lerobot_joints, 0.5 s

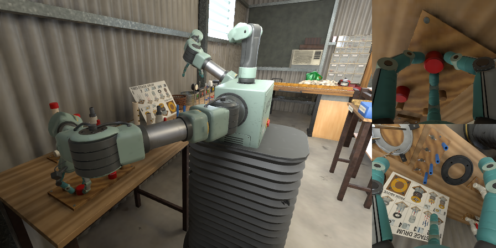R joints 120 -7 82 74 10 140 -36, 463 -437 345, 0 0 -100, 0 100 0, 142, tips 0 -82 147, 71 41 147, -71 41 147. L joints 90 69 -95 93 -123 103 49, 467 468 33, 0 0 -100, 53 85 0, 36, tips 0 27 145, 22 -13 145, -22 -13 145. Torso joints 251. Base. Camera -128 761 482, 45 -82 -35, -87 -49 0
{"right_j1.pos": 119.8, "right_j2.pos": -7.4, "right_j3.pos": 81.6, "right_j4.pos": 73.5, "right_j5.pos": 10.2, "right_j6.pos": 139.6, "right_j7.pos": -36.4, "right_grip.pos": 100, "right_thumb_x.pos": 0.0, "right_thumb_y.pos": -81.8, "right_thumb_z.pos": 146.7, "right_index_x.pos": 70.7, "right_index_y.pos": 40.8, "right_index_z.pos": 146.7, "right_middle_x.pos": -70.7, "right_middle_y.pos": 40.8, "right_middle_z.pos": 146.7, "left_j1.pos": 90.4, "left_j2.pos": 69.4, "left_j3.pos": -95.0, "left_j4.pos": 92.9, "left_j5.pos": -122.6, "left_j6.pos": 103.0, "left_j7.pos": 49.1, "left_grip.pos": 25, "left_thumb_x.pos": 0.0, "left_thumb_y.pos": 26.8, "left_thumb_z.pos": 145.2, "left_index_x.pos": 22.0, "left_index_y.pos": -12.6, "left_index_z.pos": 144.8, "left_middle_x.pos": -22.2, "left_middle_y.pos": -12.6, "left_middle_z.pos": 144.9, "t1.pos": 250.8, "forward.pos": 0.0, "left.pos": 0.0, "turn_left.pos": 0.0}

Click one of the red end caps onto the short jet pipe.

{"right_j1.pos": 119.8, "right_j2.pos": -7.3, "right_j3.pos": 81.6, "right_j4.pos": 73.6, "right_j5.pos": 10.2, "right_j6.pos": 139.6, "right_j7.pos": -36.4, "right_grip.pos": 100, "right_thumb_x.pos": 0.0, "right_thumb_y.pos": -81.8, "right_thumb_z.pos": 146.7, "right_index_x.pos": 70.7, "right_index_y.pos": 40.8, "right_index_z.pos": 146.8, "right_middle_x.pos": -70.7, "right_middle_y.pos": 40.8, "right_middle_z.pos": 146.8, "left_j1.pos": 89.9, "left_j2.pos": 69.5, "left_j3.pos": -94.9, "left_j4.pos": 93.0, "left_j5.pos": -122.6, "left_j6.pos": 102.3, "left_j7.pos": 49.4, "left_grip.pos": 15, "left_thumb_x.pos": 0.0, "left_thumb_y.pos": 17.1, "left_thumb_z.pos": 144.1, "left_index_x.pos": 13.0, "left_index_y.pos": -7.6, "left_index_z.pos": 142.9, "left_middle_x.pos": -12.5, "left_middle_y.pos": -7.8, "left_middle_z.pos": 143.0, "t1.pos": 250.8, "forward.pos": -0.2, "left.pos": 0.1, "turn_left.pos": 0.0}
